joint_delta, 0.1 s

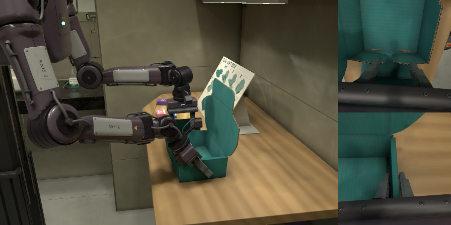R joints 12 19 -53 79 22 -49 29, 532 -102 30, 64 -7 -76, 7 -99 15, 19. L joints 14 -3 -2 78 -51 -92 -35, 491 134 83, 1 0 -100, -100 -2 -1, 64. Torso joints 933. Base. Camera 318 -960 556, 10 93 -34, 99 -12 -3

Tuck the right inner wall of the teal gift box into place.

R516485459450556520493504 L503501498496501502500500 T499 B500500500
